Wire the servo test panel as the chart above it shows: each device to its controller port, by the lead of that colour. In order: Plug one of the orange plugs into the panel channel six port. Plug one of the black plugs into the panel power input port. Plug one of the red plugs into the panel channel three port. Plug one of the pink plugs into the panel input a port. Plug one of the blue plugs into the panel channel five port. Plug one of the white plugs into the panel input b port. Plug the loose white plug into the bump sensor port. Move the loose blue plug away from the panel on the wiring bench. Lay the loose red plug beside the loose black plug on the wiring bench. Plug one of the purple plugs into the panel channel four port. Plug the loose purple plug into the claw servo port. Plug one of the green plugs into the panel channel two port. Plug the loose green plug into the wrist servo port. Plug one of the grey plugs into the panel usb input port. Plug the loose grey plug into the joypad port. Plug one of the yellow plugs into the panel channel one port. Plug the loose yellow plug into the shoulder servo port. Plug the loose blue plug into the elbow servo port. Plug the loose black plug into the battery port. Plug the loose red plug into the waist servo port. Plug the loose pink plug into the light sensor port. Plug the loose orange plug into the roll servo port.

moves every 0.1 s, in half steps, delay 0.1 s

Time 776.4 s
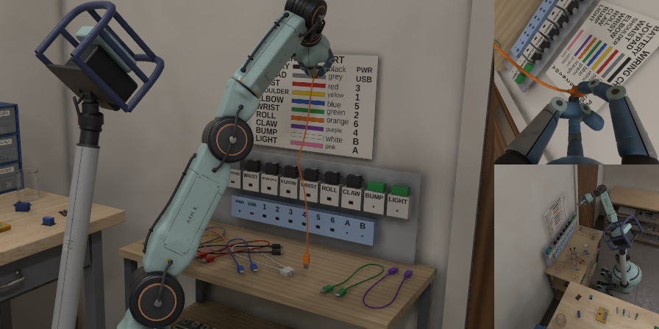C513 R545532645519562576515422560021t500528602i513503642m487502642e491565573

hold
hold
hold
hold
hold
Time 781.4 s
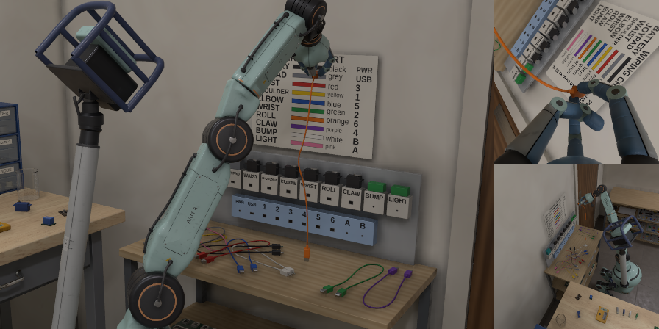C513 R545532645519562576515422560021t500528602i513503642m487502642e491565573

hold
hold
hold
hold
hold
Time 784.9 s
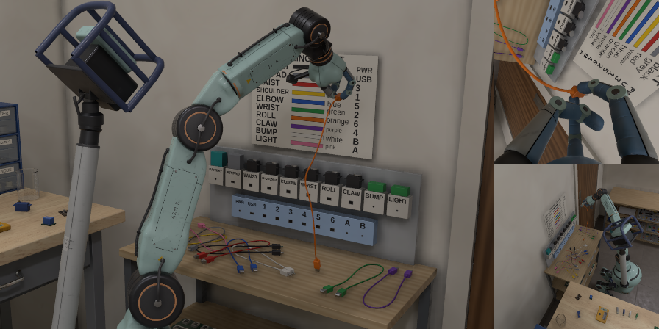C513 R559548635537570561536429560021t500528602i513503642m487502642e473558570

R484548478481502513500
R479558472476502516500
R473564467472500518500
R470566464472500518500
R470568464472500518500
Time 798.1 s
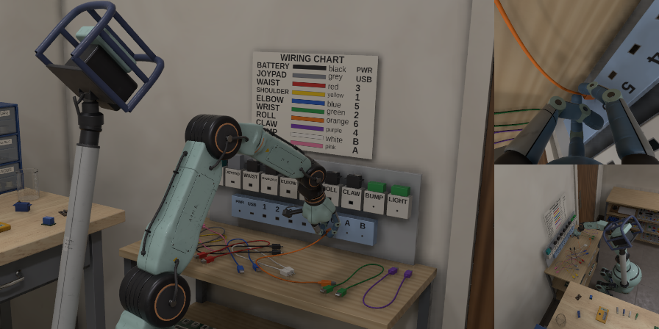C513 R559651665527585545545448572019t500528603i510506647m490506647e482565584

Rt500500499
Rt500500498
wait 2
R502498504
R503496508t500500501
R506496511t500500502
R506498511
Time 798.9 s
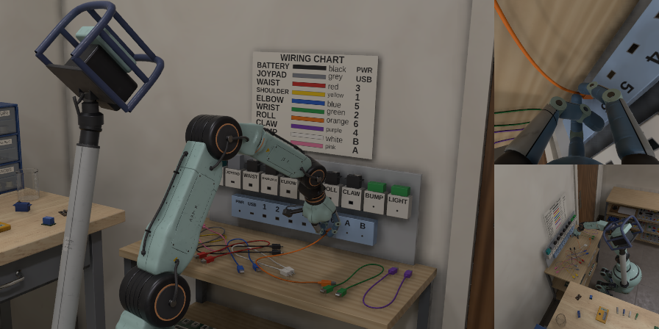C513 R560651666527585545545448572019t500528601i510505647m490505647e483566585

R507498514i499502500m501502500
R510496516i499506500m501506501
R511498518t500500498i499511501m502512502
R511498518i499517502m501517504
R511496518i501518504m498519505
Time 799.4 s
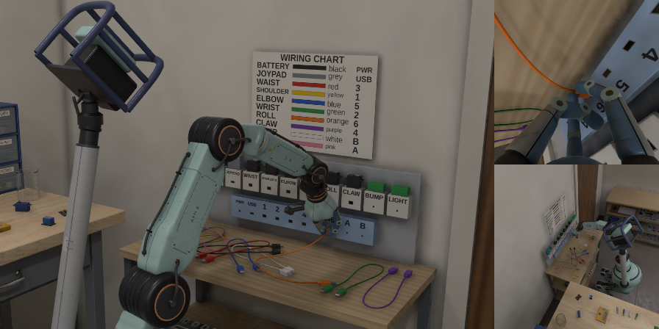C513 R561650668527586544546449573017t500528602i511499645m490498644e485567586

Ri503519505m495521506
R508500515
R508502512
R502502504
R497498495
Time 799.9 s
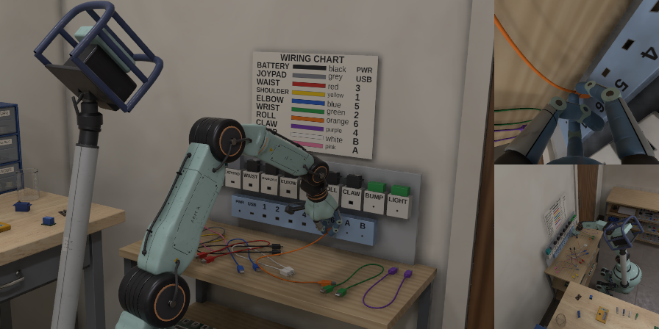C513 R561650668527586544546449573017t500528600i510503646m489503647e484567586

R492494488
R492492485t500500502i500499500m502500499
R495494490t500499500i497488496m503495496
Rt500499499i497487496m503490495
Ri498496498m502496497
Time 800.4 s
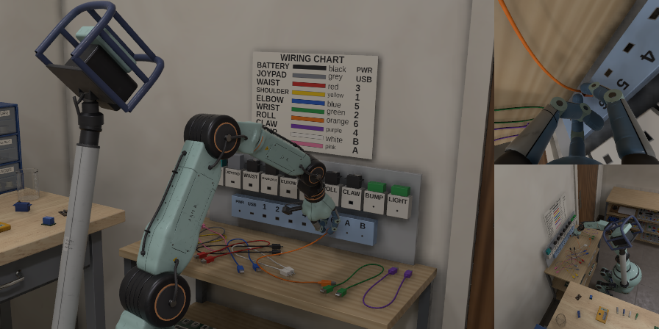C513 R559649665527585545545448572017t500528601i510504646m490505646e482565583

Rm500500501
Ri509507501m491507502
Rt500501501i508506500m491506501
Rt500501502i509506500m491506500
Rt500501502i508505500m492505500
hold
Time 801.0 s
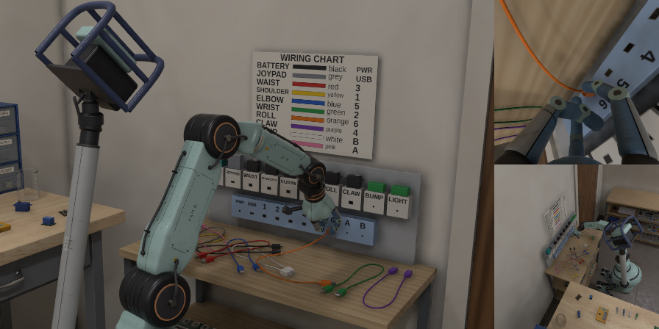C513 R559649665527585545545448572030t500528601i518510646m482510646e482565583

hold
Rm498501500
hold
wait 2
R494490492
R487480484
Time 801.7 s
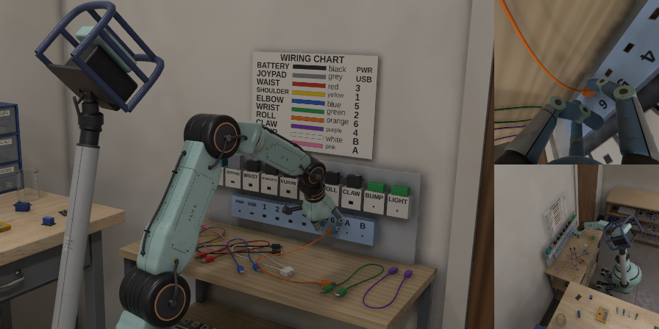C513 R559649665527585545545448572038t500528602i523513646m477513646e481564583

R477470480496504502500
R466466484490512505500
R455472501485524511500
R450484518480534517500
R448494532476540522500
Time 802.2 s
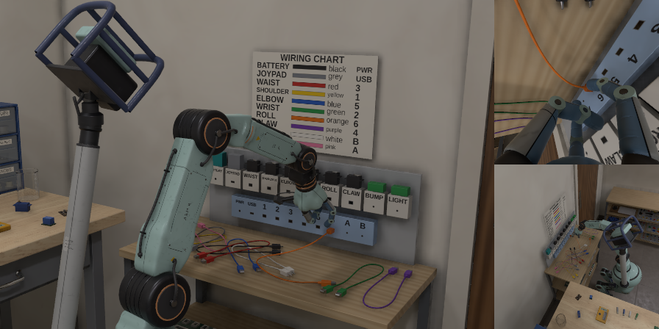C513 R550641662527590534557456569038t500529602i523513646m477513646e476562581

R447496536479544521500
R446500538487544515500
R445506537495544506500
R444514534504544493500
R444520534509544481500
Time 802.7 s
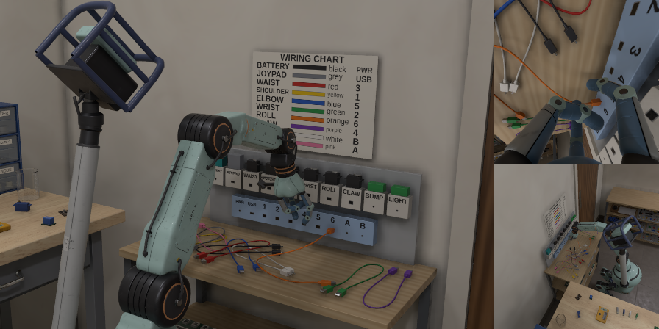C513 R535642671525596512585472544038t500529602i523513646m477513646e476566590

R442524534508544472500
R447528534506540471500
R457532529507532477500
R470536519504524483500
R485534508501514490500
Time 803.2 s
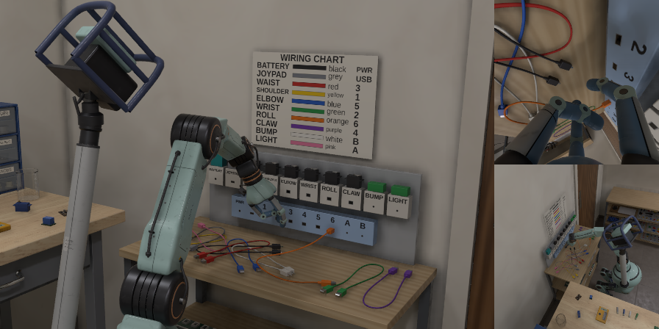C513 R522649679550587505586450510038t500529602i523513646m477513646e471568597

R495526503
R500514500
R500504500
R500500500
hold
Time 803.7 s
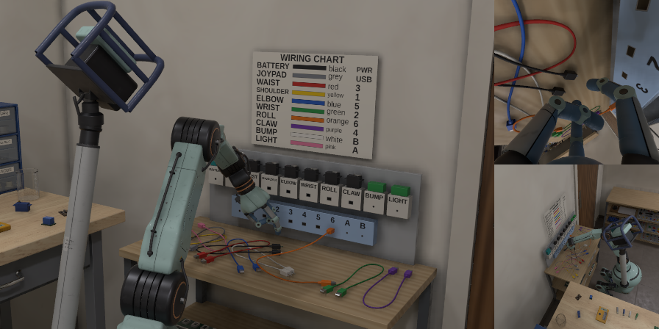C513 R521653680552585503585448507038t500528602i523513646m477513646e471570598

R500502500
R498516499500494500500
R498534496501490498500
R498544496503488500500
R497548497502490501500
R500538497500494500500
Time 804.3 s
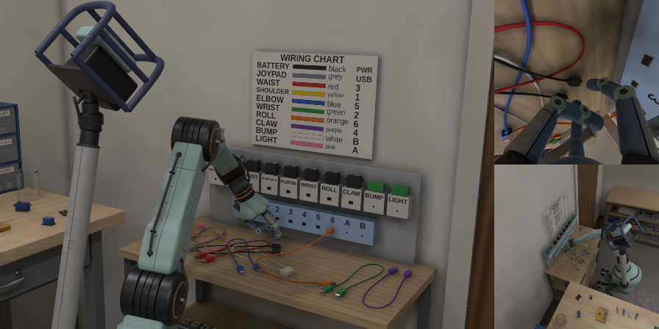C513 R521661679552585508584448512038t500529602i523513646m477513646e471570599

R501528498
R500514500
R500506500
hold
hold
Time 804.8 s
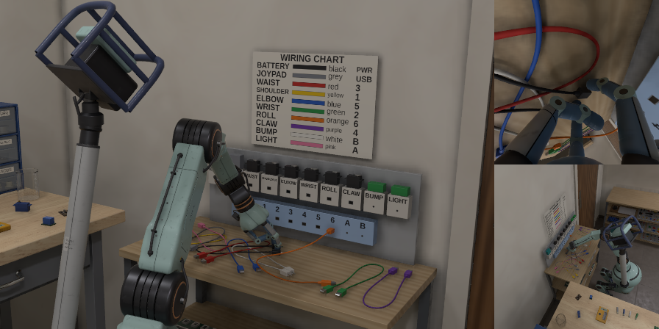C513 R521666679552585509584447514038t500529602i523513646m477513646e472571600

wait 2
Ri491495500m509495500
Ri486492495m514492495
Ri483490492m517490492
Ri484490491m516490491
Ri483492490m516491490
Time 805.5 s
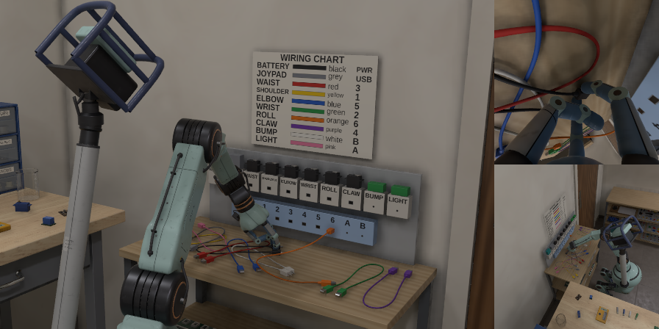C513 R521666679552585509584447514023t500529602i514506643m486506644e472571600

R500500500i482495489m517494489
Ri482497490m518496490
hold
Ri483499491
hold
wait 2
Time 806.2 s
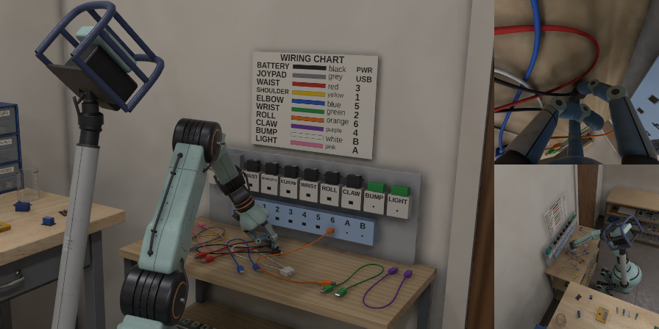C513 R521666679552585509584447514021t500529602i513502642m487503642e472571600

R500490500
R500474500
R500450497500498500500
R500430494500494500500
R498414490500488500500
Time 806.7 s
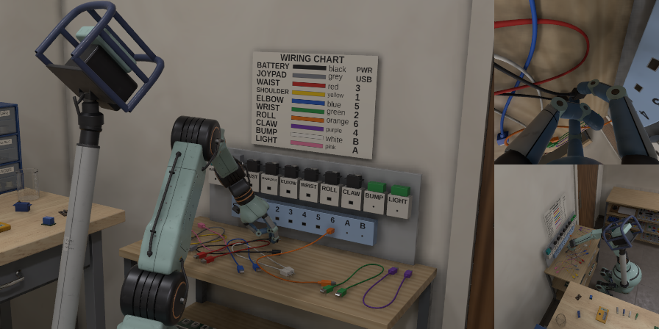C513 R520656679552585510584447516021t500529602i513502642m487503642e471568595

R496402486498484499500
R496398483498480499500
R494396482501478498500
R496396480501480498500
R497398482501480498500
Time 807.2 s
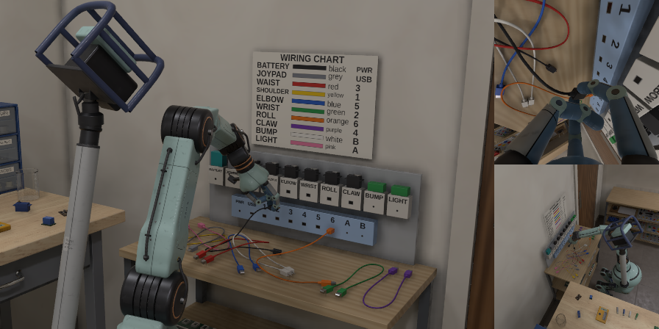C513 R519628674550584520578446531021t500529602i513502642m487503642e467560579

R499400483498480499500
R496394483500478497500
R496396483501478498500
R497398482501480498500
R497400482500480500500
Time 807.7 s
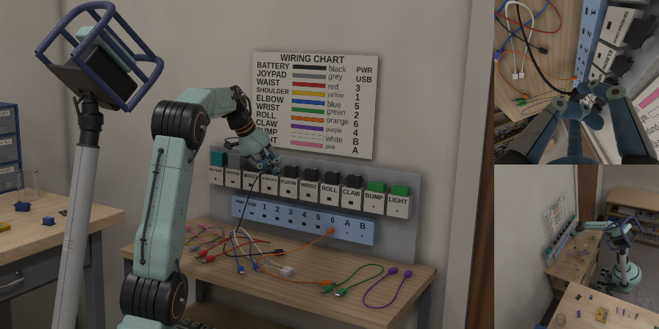C513 R518599669547583530570444545021t500529602i513502642m487503642e464556568

R496398483501480498500
R497394485504484495500
R497392485505488494500
R498392487508492488500
R498390490510496485500
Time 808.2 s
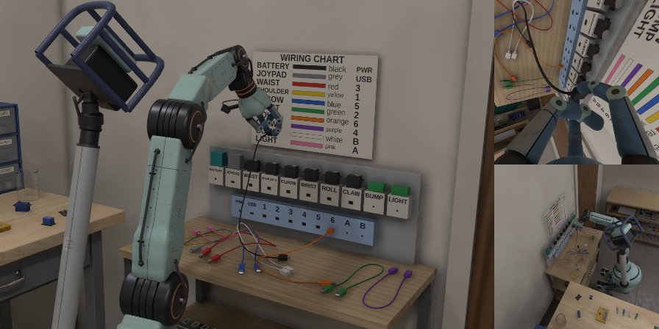C513 R517570665546579540560439552021t500529602i513502642m487503642e463555565

R498394493513500485500
R498398493513500485500
R498410493512500486500
R500422494510500488500
R501432496509500489500
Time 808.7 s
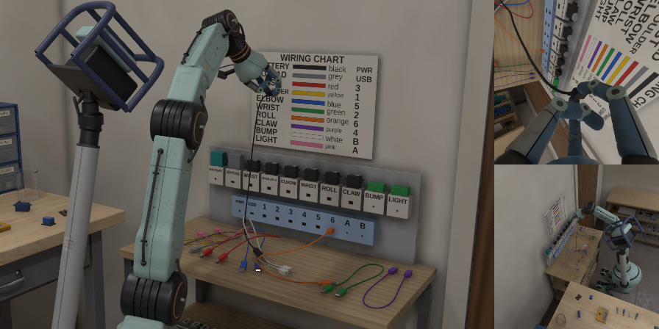C513 R517543663555568549551426545021t500529602i513502642m487503642e464556569

R500440497508500491500
R500454497505500494500
R500470497504500495500
hold
hold
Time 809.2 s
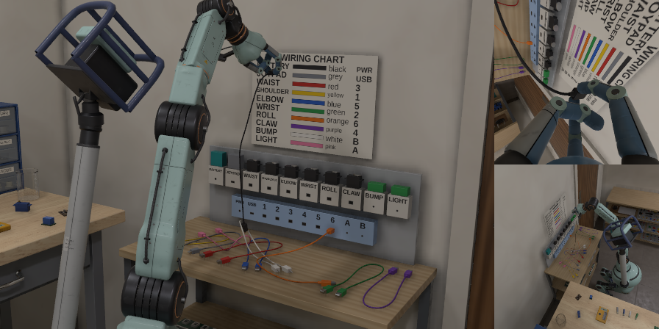C513 R517532662558562552547422541021t500529602i513502642m487503642e465558574

R500500500
hold
hold
hold
hold
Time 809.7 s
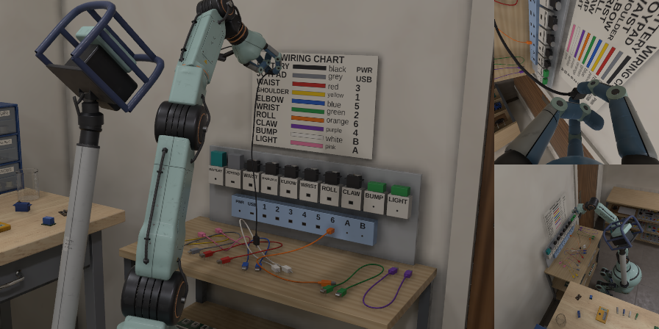C513 R517532662558562552547422541021t500529602i513502642m487503642e465558574

hold
hold
hold
hold
hold
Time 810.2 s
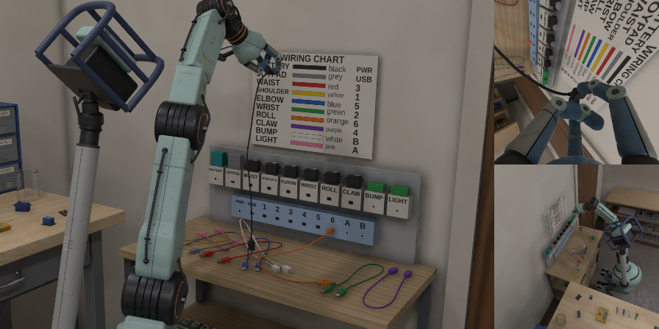C513 R517532662558562552547422541021t500529602i513502642m487503642e465558574

hold
hold
hold
hold
hold
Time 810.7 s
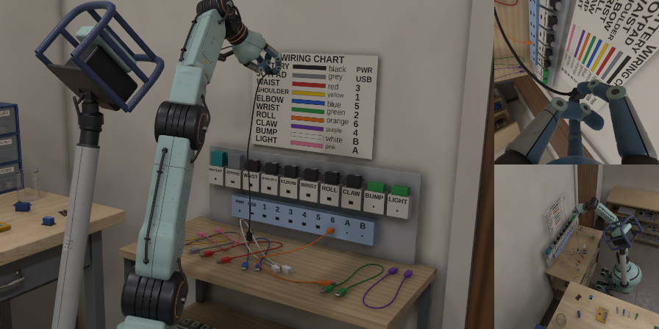C513 R517532662558562552547422541021t500529602i513502642m487503642e465558574

hold
hold
hold
hold
hold
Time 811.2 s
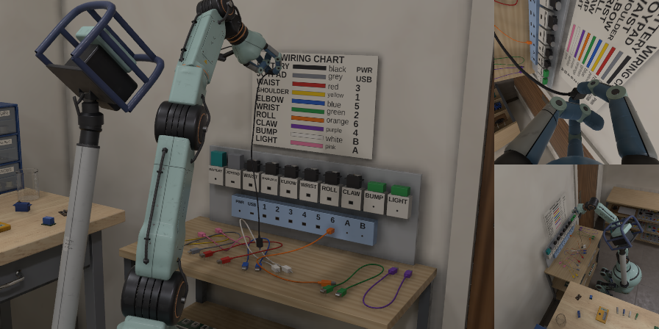C513 R517532662558562552547422541021t500529602i513502642m487503642e465558574

hold
hold
hold
hold
hold
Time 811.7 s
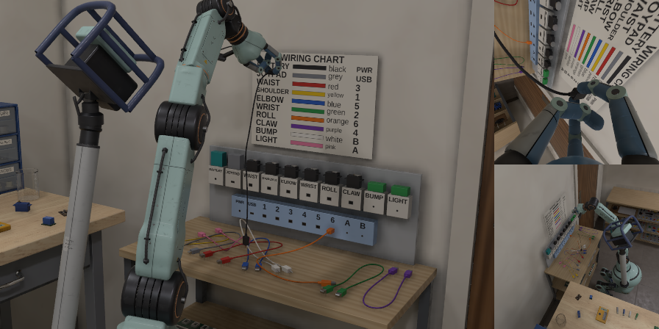C513 R517532662558562552547422541021t500529602i513502642m487503642e465558574

hold
hold
hold
hold
hold
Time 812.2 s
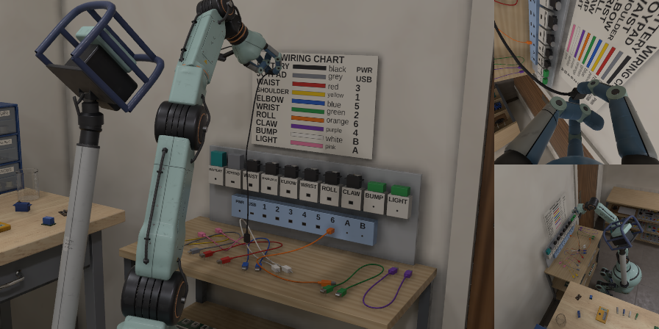C513 R517532662558562552547422541021t500529602i513502642m487503642e465558574

hold
hold
hold
hold
hold
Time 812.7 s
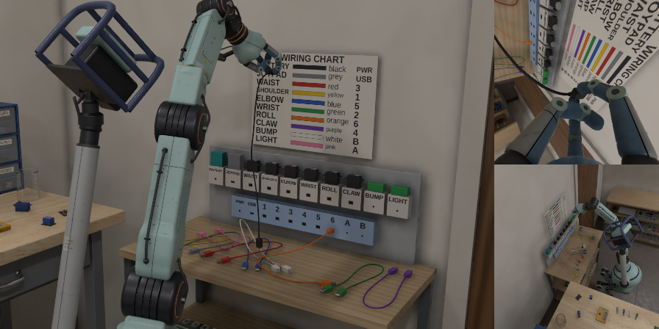C513 R517532662558562552547422541021t500529602i513502642m487503642e465558574

hold
hold
hold
hold
hold
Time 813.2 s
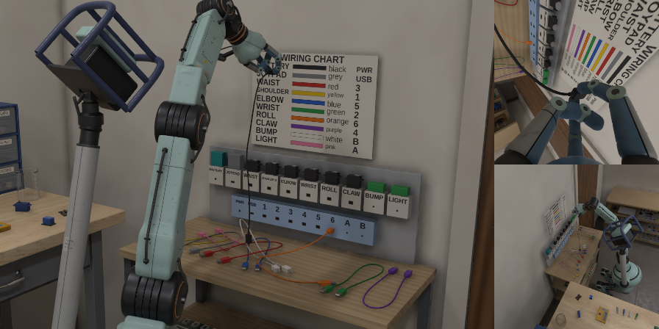C513 R517532662558562552547422541021t500529602i513502642m487503642e465558574

hold
hold
hold
hold
hold
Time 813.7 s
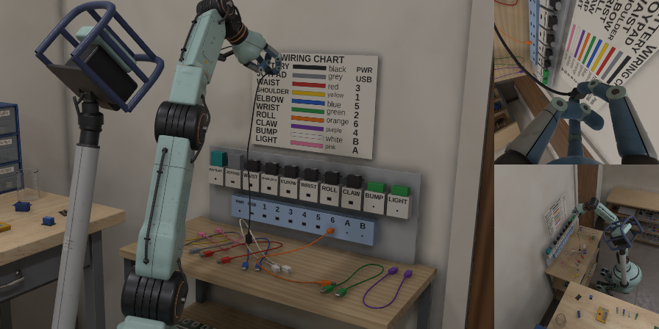C513 R517532662558562552547422541021t500529602i513502642m487503642e465558574

hold
hold
hold
hold
hold
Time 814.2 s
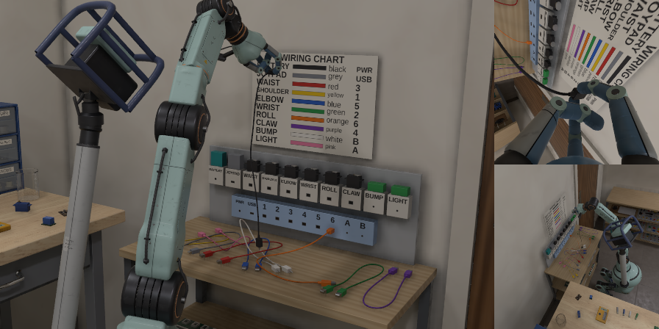C513 R517532662558562552547422541021t500529602i513502642m487503642e465558574

hold
hold
hold
hold
hold
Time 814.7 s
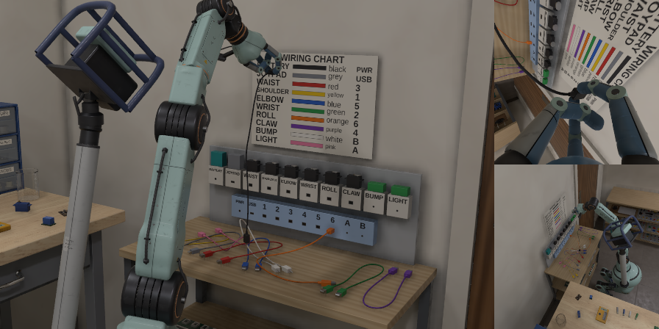C513 R517532662558562552547422541021t500529602i513502642m487503642e465558574

hold
hold
hold
hold
hold
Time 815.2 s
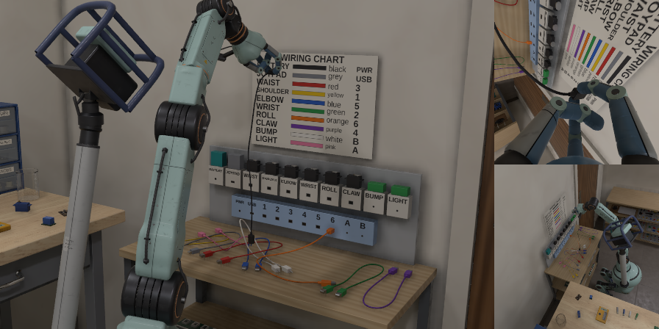C513 R517532662558562552547422541021t500529602i513502642m487503642e465558574

hold
hold
hold
hold
hold
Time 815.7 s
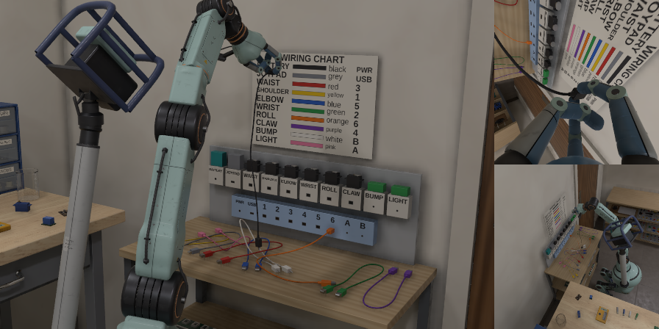C513 R517532662558562552547422541021t500529602i513502642m487503642e465558574

hold
hold
hold
hold
hold
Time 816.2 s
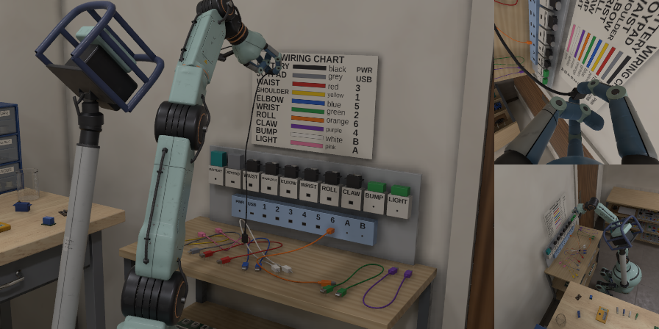C513 R517532662558562552547422541021t500529602i513502642m487503642e465558574

hold
hold
hold
hold
hold
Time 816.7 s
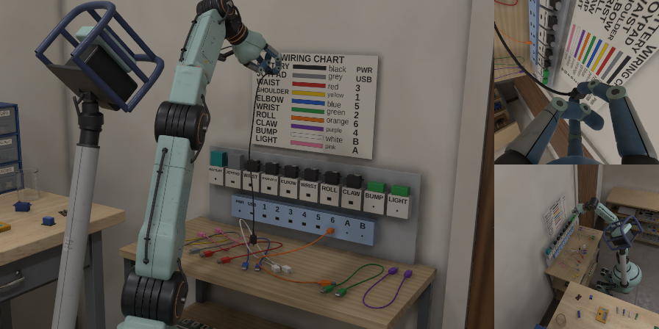C513 R517532662558562552547422541021t500529602i513502642m487503642e465558574

hold
hold
hold
hold
hold
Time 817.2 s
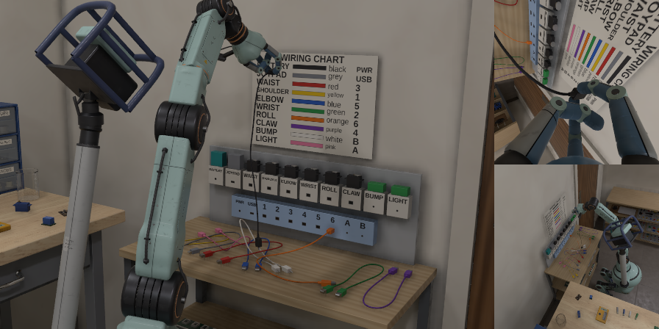C513 R517532662558562552547422541021t500529602i513502642m487503642e465558574

hold
hold
hold
hold
hold
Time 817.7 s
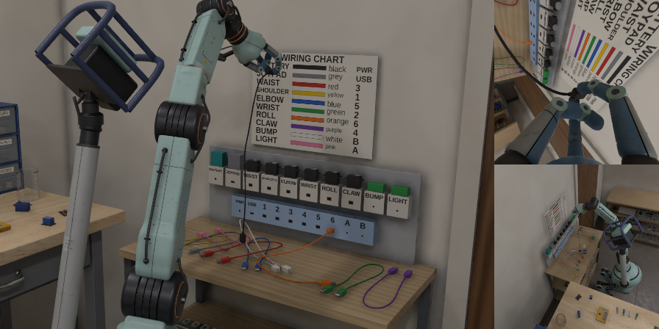C513 R517532662558562552547422541021t500529602i513502642m487503642e465558574

hold
hold
hold
hold
hold
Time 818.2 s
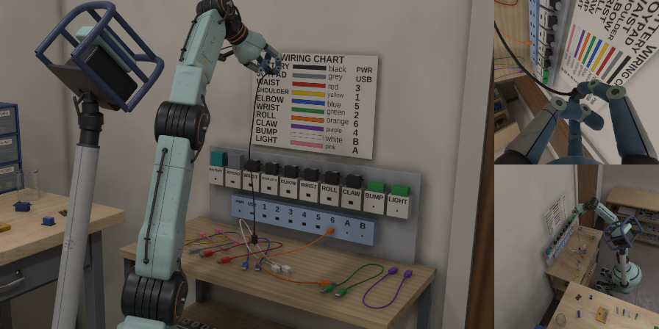C513 R517532662558562552547422541021t500529602i513502642m487503642e465558574

hold
hold
hold
hold
hold
